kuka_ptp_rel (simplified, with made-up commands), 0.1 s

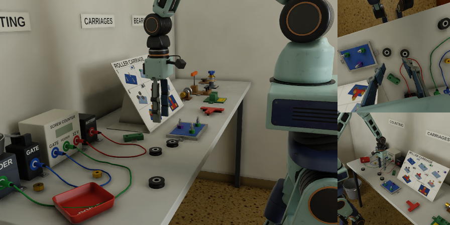R joints 11 32 -1 119 0 28 -11, 442 -85 921, 0 -1 -100, 0 100 -1, 59. Torso joints 431. Base. Camera 68 826 1206, 34 -90 -28, -94 -35 -3

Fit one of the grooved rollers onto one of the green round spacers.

PTP_REL {A1 -1.91, A2 1.99, A3 -0.01, A4 -0.06, A5 0.06, A6 -1.89, A7 1.86}
